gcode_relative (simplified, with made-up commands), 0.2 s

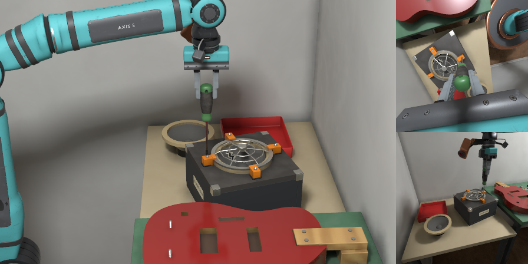R 554 -233 1110, 0 0 -100, -81 59 1, 31. Base. Camera -357 -1456 1814, 52 72 -47, 81 -59 -2

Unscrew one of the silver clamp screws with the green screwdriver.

G91 G1 X-0.3 Y0.3 Z-0.2 A-0.1 B0.0 C-23.4 S0.1
